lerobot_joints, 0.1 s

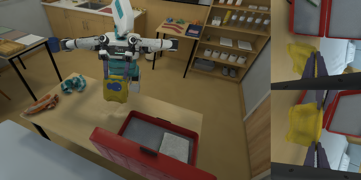R joints 113 29 -79 112 74 -90 -9, 513 -47 332, 70 14 -70, 71 -1 71, 7. L joints 124 36 -90 115 80 -80 -11, 515 82 333, 70 -13 -70, 70 -1 71, 7. Torso joints 263. Base. Camera 1306 186 968, -73 -3 -69, -6 100 3
{"right_j1.pos": 113.2, "right_j2.pos": 28.8, "right_j3.pos": -78.6, "right_j4.pos": 112.3, "right_j5.pos": 73.6, "right_j6.pos": -89.7, "right_j7.pos": -9.1, "right_grip.pos": 5, "left_j1.pos": 123.7, "left_j2.pos": 36.1, "left_j3.pos": -90.3, "left_j4.pos": 115.1, "left_j5.pos": 80.1, "left_j6.pos": -79.9, "left_j7.pos": -11.4, "left_grip.pos": 5, "t1.pos": 262.5, "forward.pos": 0.0, "left.pos": 0.0, "turn_left.pos": 0.0}

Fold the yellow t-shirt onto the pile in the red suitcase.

{"right_j1.pos": 113.2, "right_j2.pos": 28.5, "right_j3.pos": -78.7, "right_j4.pos": 112.0, "right_j5.pos": 73.5, "right_j6.pos": -89.7, "right_j7.pos": -9.1, "right_grip.pos": 4, "left_j1.pos": 123.7, "left_j2.pos": 36.4, "left_j3.pos": -90.2, "left_j4.pos": 115.2, "left_j5.pos": 80.2, "left_j6.pos": -79.9, "left_j7.pos": -11.5, "left_grip.pos": 5, "t1.pos": 262.5, "forward.pos": 0.2, "left.pos": 0.0, "turn_left.pos": 3.9}
